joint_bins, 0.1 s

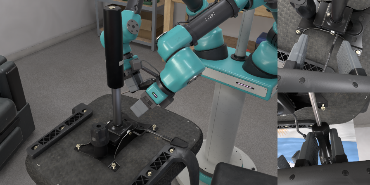R joints -11 47 84 18 48 -101, 685 -72 936, 1 55 -83, -98 -15 -11, 24. L joints -12 52 72 18 35 100, 793 50 961, 34 -55 -76, -93 -30 -20, 54. Camera 1319 519 1450, -63 -57 -53, -67 74 0

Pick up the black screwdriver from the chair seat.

128 130 120 138 137 125 0 127 119 138 136 132 104 147
